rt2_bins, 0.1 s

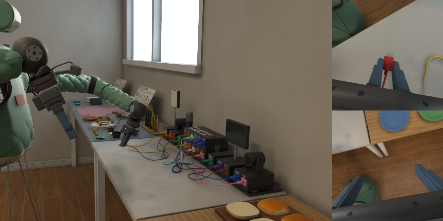R 394 -525 352, 41 8 -91, 20 -98 0, 110. L 570 297 79, -35 23 -91, 55 84 0, 19. Base. Camera 498 -1392 549, 17 97 -17, 99 -17 2

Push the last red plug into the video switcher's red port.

0 128 128 128 128 128 128 0 137 130 132 128 128 158 255 128 128 128
